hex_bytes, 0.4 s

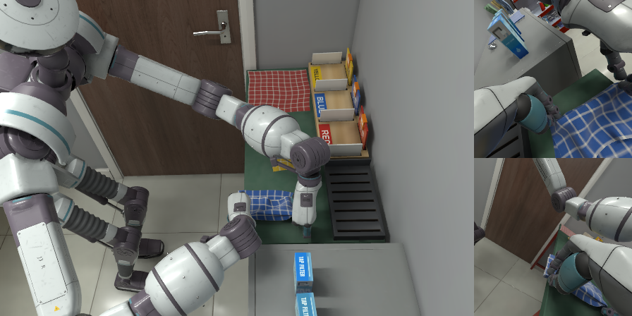R -77 1090 632, 1 97 24, 3 -24 97, 0, tips 20 52 151, 30 69 155, 5 73 152. L 108 1093 620, 2 97 24, 4 -24 97, 0, tips 16 -58 149, 34 -59 154, 6 -80 152. Base. Camera 1125, -6 78 62, 100 8 0

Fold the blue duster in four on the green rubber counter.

84D7D67FE800800800FFF8008008008008008008008008008537D67F5800800800FFF800800800800800800800800800800800800
